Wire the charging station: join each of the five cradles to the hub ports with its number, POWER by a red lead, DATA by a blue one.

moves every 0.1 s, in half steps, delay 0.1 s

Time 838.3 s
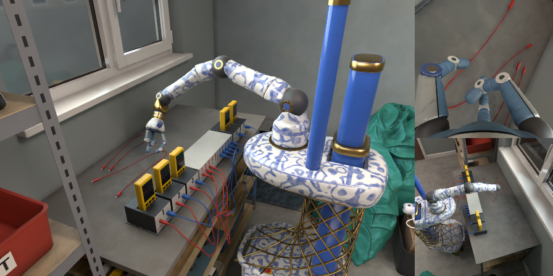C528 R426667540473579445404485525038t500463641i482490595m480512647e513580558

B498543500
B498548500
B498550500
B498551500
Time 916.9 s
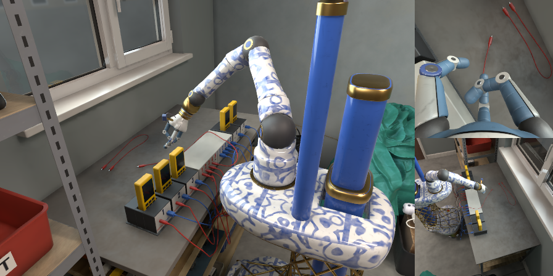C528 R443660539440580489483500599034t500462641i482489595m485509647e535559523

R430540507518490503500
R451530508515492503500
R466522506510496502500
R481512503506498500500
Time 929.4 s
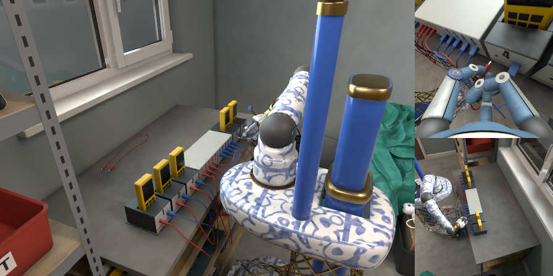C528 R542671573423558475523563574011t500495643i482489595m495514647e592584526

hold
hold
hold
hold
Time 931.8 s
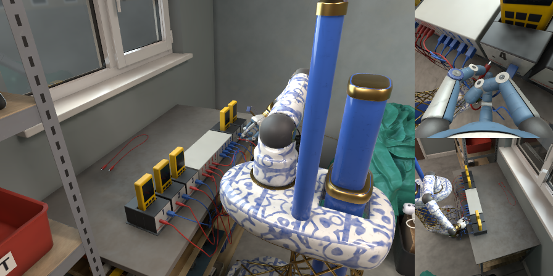C528 R540673574423558473522564574011t500495643i482489595m495514647e591588527

hold
hold
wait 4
R497498500
R494498502
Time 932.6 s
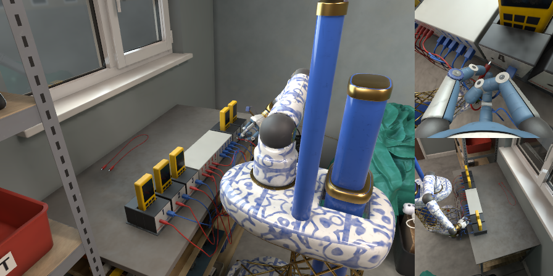C528 R539673575423558473522564574011t500495643i482489595m495514647e591587527

R493500504
R493500504
hold
R497500503
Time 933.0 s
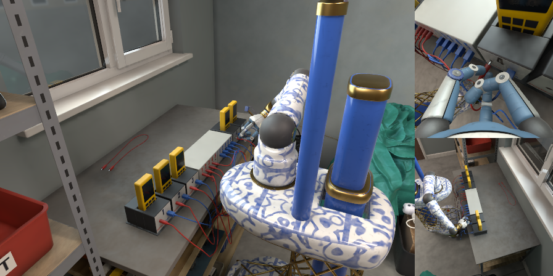C528 R538673575423558473522564574011t500495643i482489595m495514647e590588528

R498500501
hold
hold
R498500501501500502500
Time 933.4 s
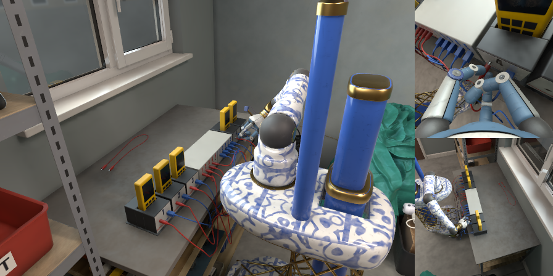C528 R538673575423558473522564574011t500495643i482489595m495514647e590588528

R496500501501498502500
R494500502501498502500
R493500504503496503500
R493500504503496503500
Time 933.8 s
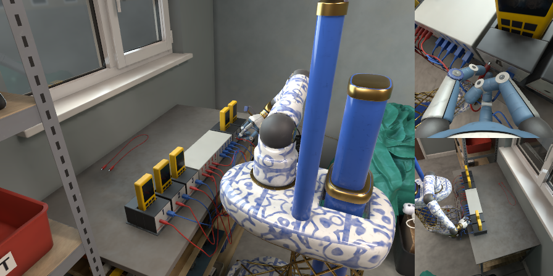C528 R537673576423557472520563575011t500495643i482489595m495514647e589589528

R493500504501496504500
R493498504
hold
hold
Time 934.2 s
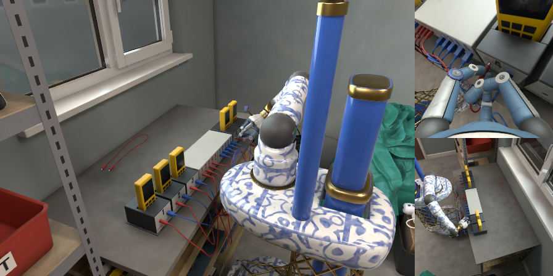C528 R537673576422556471518563576011t500495643i482489595m494514647e589591529

hold
hold
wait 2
R492500499503496503500
R489502499504494505500
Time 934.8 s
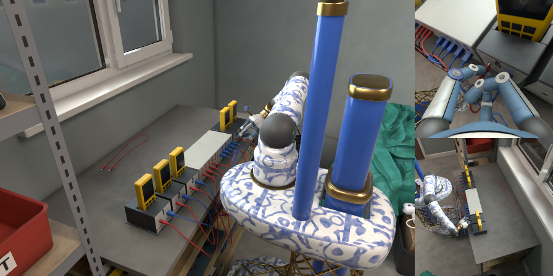C528 R537673576422556471517563576011t500495643i482489595m494514647e589591529

R489502499502496506500
R489500502501496504500
hold
hold
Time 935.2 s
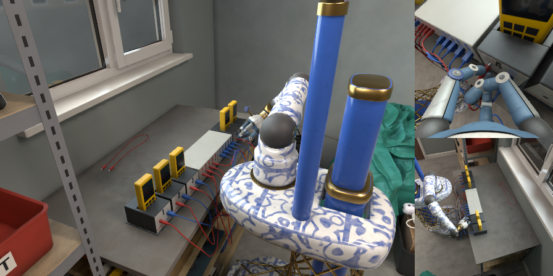C528 R536673576422555469513562577011t500495643i482489595m494514647e588593529

R490500501501500502500
hold
hold
hold
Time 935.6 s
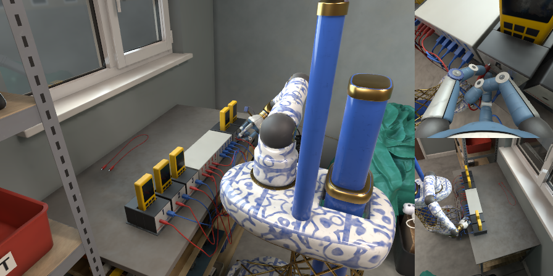C528 R536673576422555470513562577011t500495643i482489595m494514647e589592529

hold
hold
hold
hold
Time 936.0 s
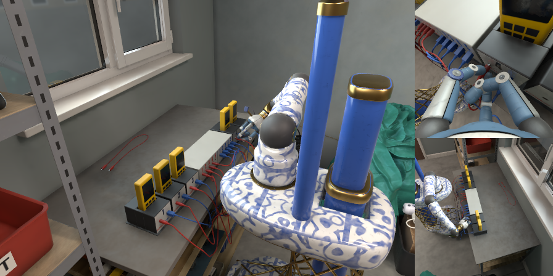C528 R536673576422555470513562577011t500495643i482489595m494514647e589592529

hold
R490498501500500500500
R490496501500502500500
R489496502
R489498502
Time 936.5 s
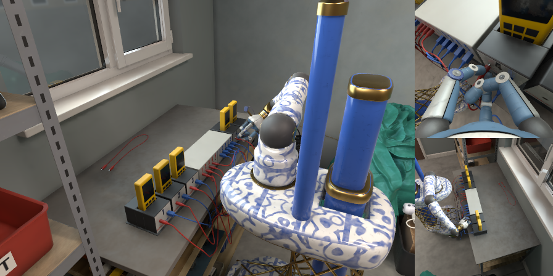C528 R536673576422555470515562577011t500495643i482489595m493513647e589592529

hold
hold
hold
R489498502500498503500
R487498503501496504500
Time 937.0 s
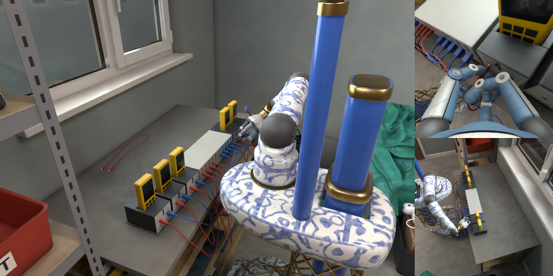C528 R536673576422555470514562577011t500495643i482489595m493513647e589592529

hold
R487498503503498503500
hold
hold
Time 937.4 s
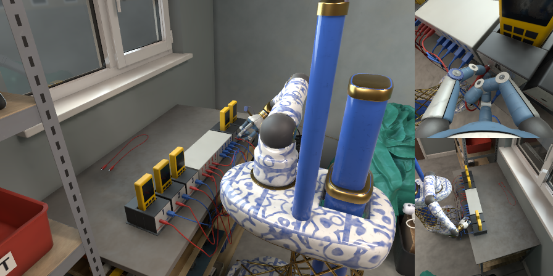C528 R536673576422554469512561578012t500495643i482489595m492512647e588593529

hold
R488500505498500501500
R488498505497502500500
R489498502500502500500
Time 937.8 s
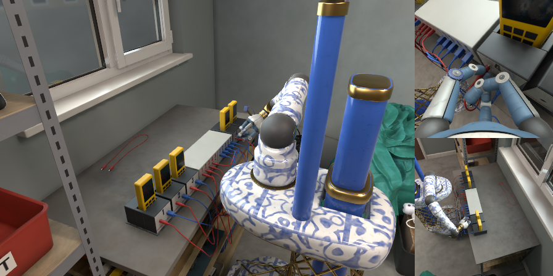C528 R536673577422554469512562577012t500494643i482489595m491512647e588593530

R489498502
hold
hold
hold
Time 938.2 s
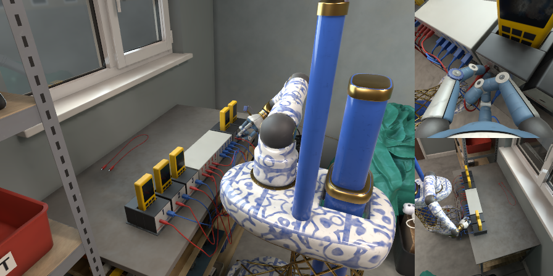C528 R535673577422554470513562577012t500494643i482489595m491512647e588592529

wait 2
R490500503
R488500505
hold
R488500505
hold
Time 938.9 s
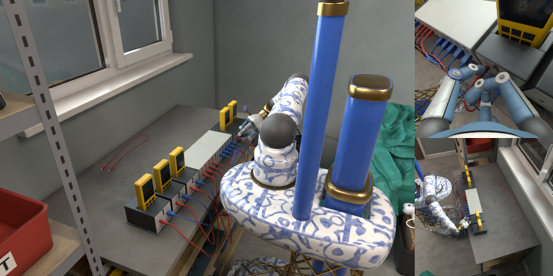C528 R535673577422554470513562577012t500494644i482489595m491512647e588593530

hold
R489500502
hold
hold
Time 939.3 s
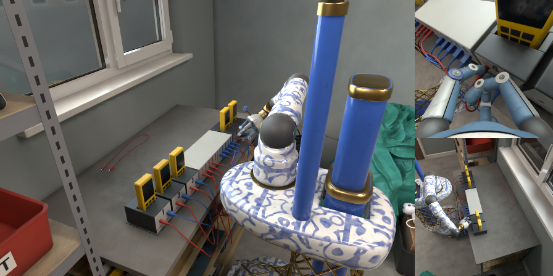C528 R535673577422554470513562577012t500494644i482489595m491512647e588593530

R489500502500500500500
hold
R487500503
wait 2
R486500502
hold
R489500502500502500500
R494500500499504498500
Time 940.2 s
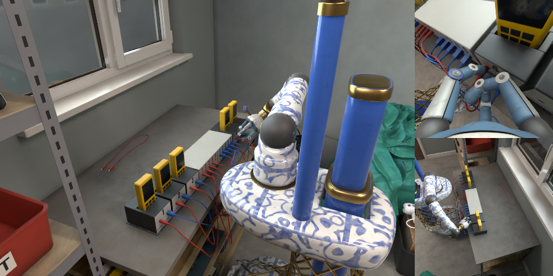C528 R535673577422555470514562577012t500494644i482489595m491512647e588592530

R497500497497504497500
hold
hold
R496500498500500500500
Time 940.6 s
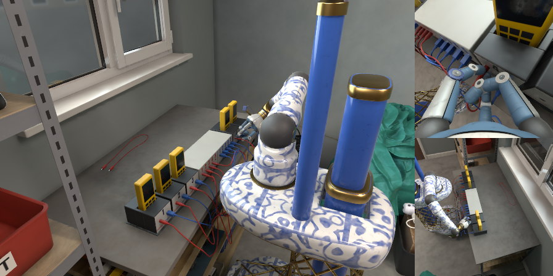C528 R535673577422556471517563576012t500495643i482489595m492512647e588591529

Rt500490500m499499500
Rt500489498m497502500
Rt500487501m492500500
Rt500487500m489497499
Rt500486500m488494499
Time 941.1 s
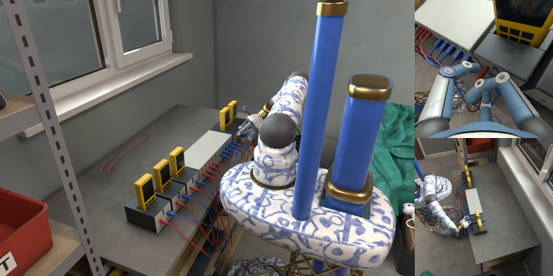C528 R535673577422556471517563576024t500481643i482489595m486513647e588591529

Rt500485501m492492499
Rt500483501m500492499
Rm509493500
Rt500492500m512501501
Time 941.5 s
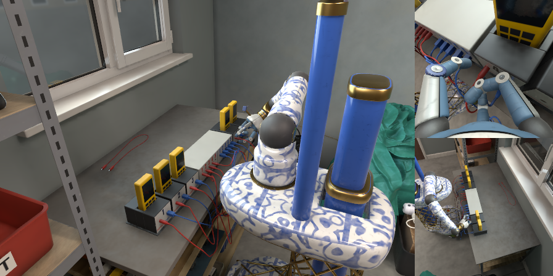C528 R535673577422556471517563576039t500462644i482489595m479508647e588591529

Rt500497500m515507501
Rt500499500m518507498
Rm520505494
Rm513500493
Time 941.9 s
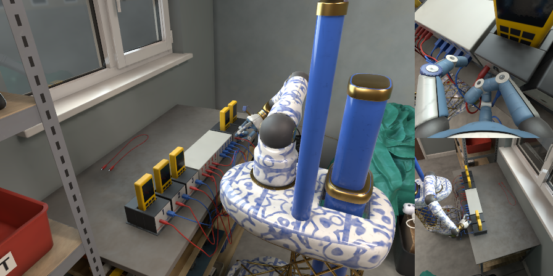C528 R535673577422556471517563576037t500459644i482489595m496517648e588591529

Rm500496497
Rt500502499m490494500
R500500500m485494503
R511494501m480494503
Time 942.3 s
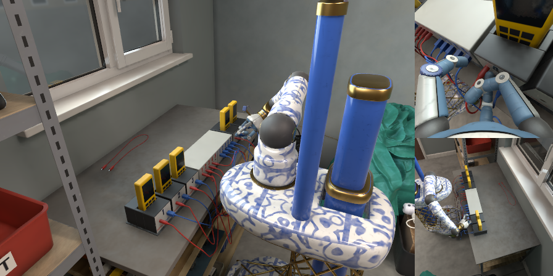C528 R535673577422556471517563576034t500460643i482489595m494513644e588591529

R523484502m478495504
R535474504m478494503
R546468508m490496501
R560458514m506500500
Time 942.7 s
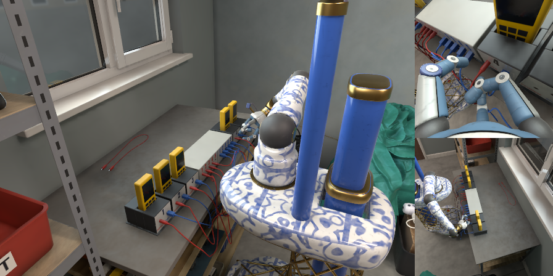C528 R542668578422556471517563576044t500461643i482489595m470506649e590589528

R568448518t500501500m513502499
R572444520t500501499m513502498
R571446521t500502499
R558456519
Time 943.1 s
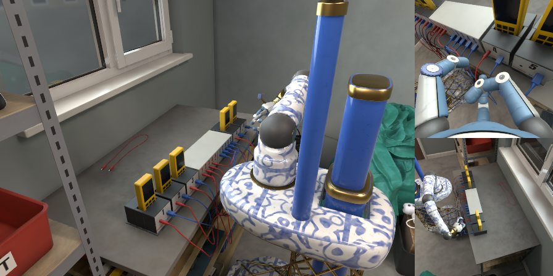C528 R558656582422556471517563576036t500462642i482489595m484509647e592590527

R541468514t500501499
R522482507
hold
R500500500
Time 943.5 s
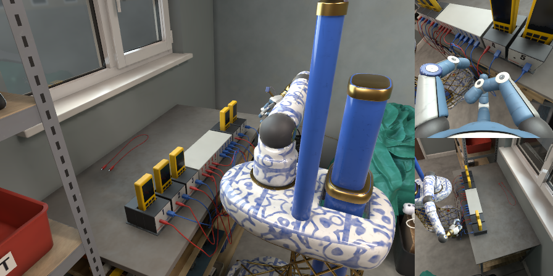C528 R563651584422556471517563576034t500463641i482489595m485509647e592593527

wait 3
Rt500499501
Rt500508502i499500509m501500502
Rt500526506i503504532m501500505
Rt500546501i518514551m501499506
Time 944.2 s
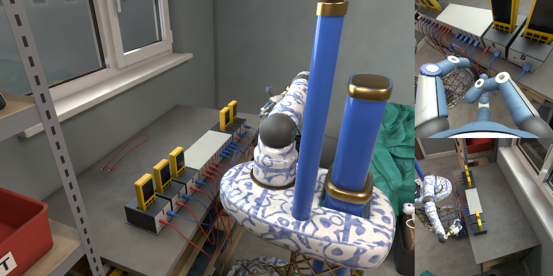C528 R563651584422556471517563576032t500467643i481489601m485509648e592593528

R500500500t500557489i529521547m500499506
Rt500544485i524518527m502498503
Rt500532483i519508514m500499502
Rt500525484i518508511m505493499
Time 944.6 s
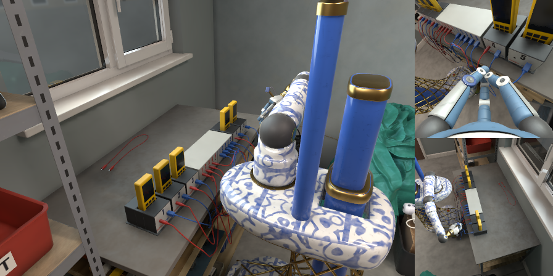C528 R563651584422556471517563576016t500507648i487509643m479516656e592594528

Rt500514491i515504506m508493496
Rt500506495i516498496m511494486
Rt500494500i521495479m509497468
Rt500486503i522496468m501503460
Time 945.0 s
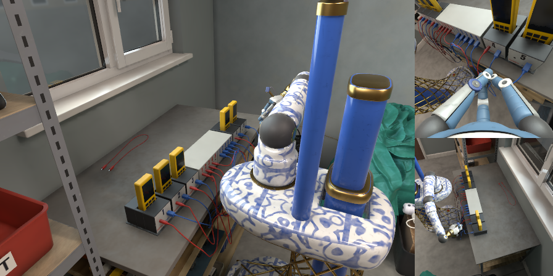C528 R563651584422556471517563576014t500511645i489516640m486504649e592594528

Rt500491501i521498474m497506468
Rt500494500i513500487m496505483
Rt500497500i507499497m497503492
Ri506499497m498502497
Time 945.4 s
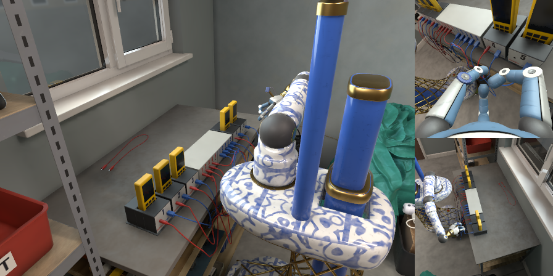C528 R563651584422556471517563576007t500501646i512512611m485508612e592594528

R497498500t500499501m499501497
R479492494502504499500
R454482487499510496500i501500499
R429470476498516494500t500501500i501499500
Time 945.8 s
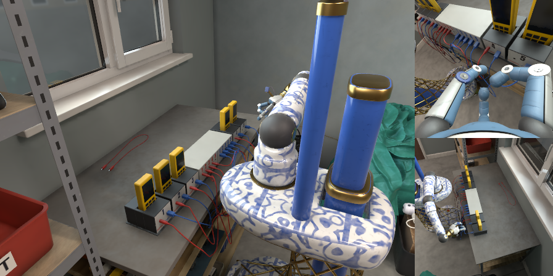C528 R560651584422556473519563576010t500499647i516511608m484510609e593586526

R407464469498520491500e498386457
R392460463497524490500i500499500
R388460462495524488500
R385464464495524488500
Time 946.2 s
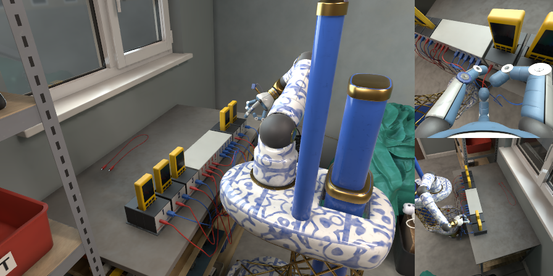C528 R540643577422561484534563570010t500500647i517510608m484510609e589562517

R380470468494526490500
R379480472492526491500
R377490477492526491500
R377500482492526494500
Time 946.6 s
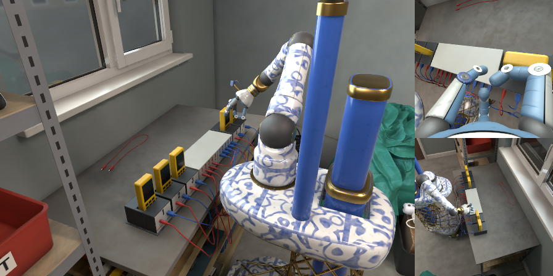C528 R514638571425567495552562559010t500500647i516510608m484510609e576548511

R376510485490526495500e447486506
R377518492489526494500e443498517
R376524493489524494500e435506522
R377530495489524496500e429514524
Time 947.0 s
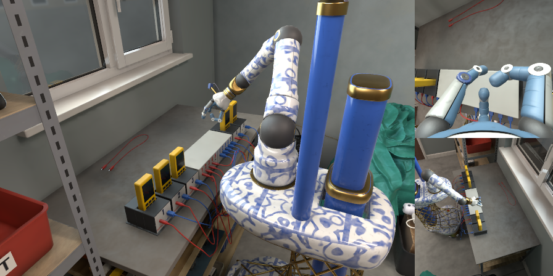C528 R487641569429570504564563543010t500500647i516509608m484510609e563547515

R379534494489526496500
R380534495489526496500
R378536496490526498500
R378538496490526498500
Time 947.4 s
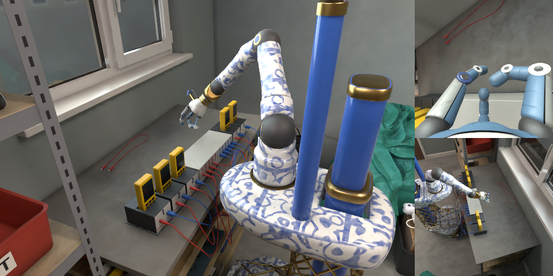C528 R461649568432572510572565524010t500500647i516509608m484510609e545552519

R380540495489526499500
R380540495489526499500
R380540495489526499500
R380540495489526499500
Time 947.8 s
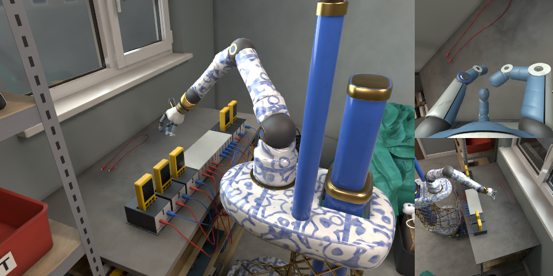C528 R435657568435574516576565504010t500500647i516509608m484510609e521560518

R380542495489526499500
R378544496490526501500
R381542497491526502500
R398536495493522501500
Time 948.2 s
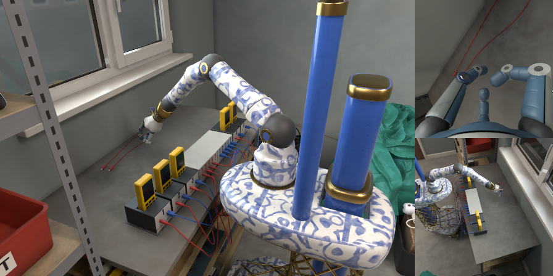C528 R410666567438576521574565484010t500500647i516509608m483510609e495575508

R418528494494516502500
R438520495496512501500
R456514498498508501500
R475508498
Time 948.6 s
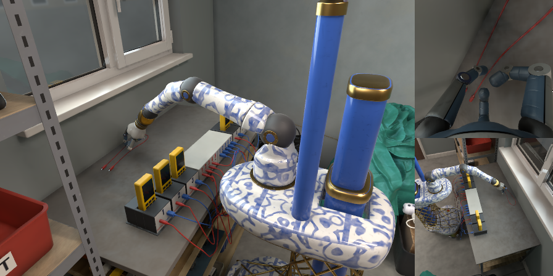C528 R394672566441577524572564472010t500500647i516509608m483510609e484590501

R492504499500502500500
hold
hold
R497518500
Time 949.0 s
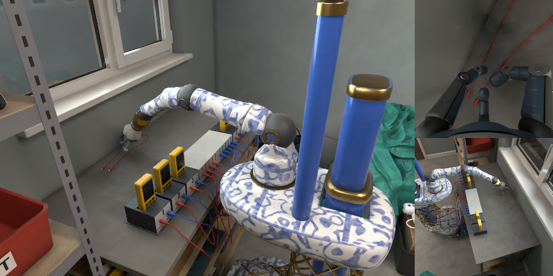C528 R391672566441577524571564471010t500500647i516509608m483510609e483591500

R494536500499500498500
R494540500
R496532501500500497500
R497524503
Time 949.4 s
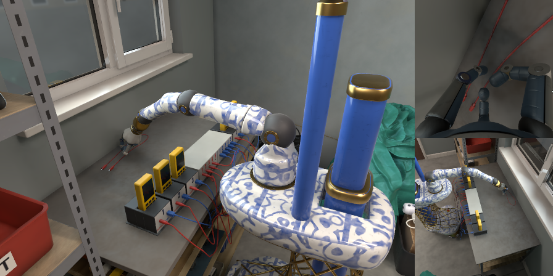C528 R390679566442578524572563471010t500500647i516509608m483510609e482600501

R497520500499500498500
R497512500
R498508501
hold
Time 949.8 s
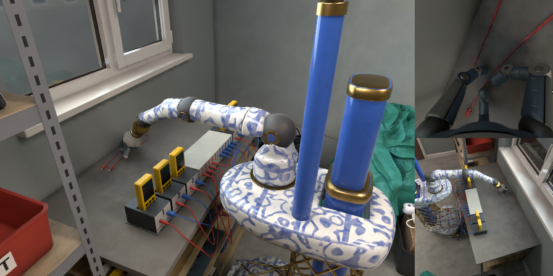C528 R390682566442578524572562471010t500500647i516509608m483510609e482604501

Rt500499500
hold
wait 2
R502504499
hold
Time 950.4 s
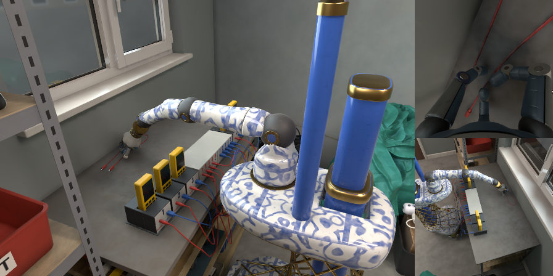C528 R390682566442578524572562471010t500500646i516509608m483510609e482604501

R500502500
R502502499499500498500
R506502498499500496500
R512500495499500496500
